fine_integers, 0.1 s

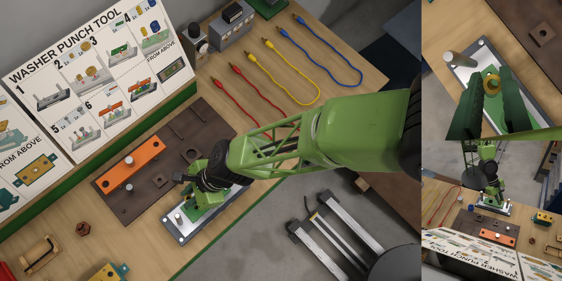R 971 117 107, 39 32 -86, 63 -77 1, 21. Camera 817 308 1118, 15 -34 -93, -92 -39 0
97122,11746,10743,-27103,-9698,-7353,2058

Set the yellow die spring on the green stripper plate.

95325,11930,9446,-26956,-9865,-7173,0
